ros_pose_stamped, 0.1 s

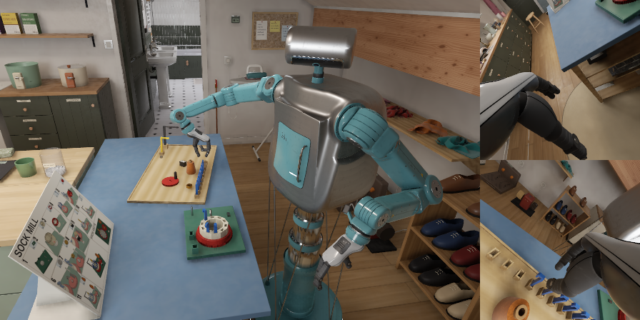R 300 -482 118, 2 5 -100, -90 44 0, 10, tips 15 29 124, 15 65 125, 6 43 74. L 191 365 90, -14 -3 -99, -99 -5 14, 96, tips 15 12 123, 21 -106 124, 4 -106 125. Base. Camera 725 846 794, -38 -81 -45, -91 42 1
right_pose: {position: {x: 0.3003, y: -0.4818, z: 0.1178}, orientation: {x: -0.527, y: 0.850, z: 0.016, w: 0.024}}
right_gripper: {position: 0.0104}
right_thumb: {thumb_x: 0.0152, thumb_y: 0.0286, thumb_z: 0.1243}
right_index: {index_x: 0.0151, index_y: 0.0648, index_z: 0.1254}
right_middle: {middle_x: 0.0065, middle_y: 0.0432, middle_z: 0.0740}
left_pose: {position: {x: 0.1914, y: 0.3650, z: 0.0897}, orientation: {x: 0.722, y: -0.688, z: -0.040, w: 0.061}}
left_gripper: {position: 0.0960}
left_thumb: {thumb_x: 0.0151, thumb_y: 0.0120, thumb_z: 0.1231}
left_index: {index_x: 0.0212, index_y: -0.1056, index_z: 0.1242}
left_middle: {middle_x: 0.0041, middle_y: -0.1062, middle_z: 0.1253}
base: {forward: 0.0000, left: 0.0000, turn_left: 0.000}

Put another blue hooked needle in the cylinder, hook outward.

right_pose: {position: {x: 0.2995, y: -0.4855, z: 0.1102}, orientation: {x: -0.530, y: 0.848, z: 0.014, w: 0.019}}
right_thumb: {thumb_x: 0.0154, thumb_y: 0.0285, thumb_z: 0.1243}
right_index: {index_x: 0.0150, index_y: 0.0645, index_z: 0.1253}
right_middle: {middle_x: 0.0064, middle_y: 0.0433, middle_z: 0.0734}
left_pose: {position: {x: 0.1916, y: 0.3652, z: 0.0896}, orientation: {x: 0.722, y: -0.688, z: -0.040, w: 0.061}}
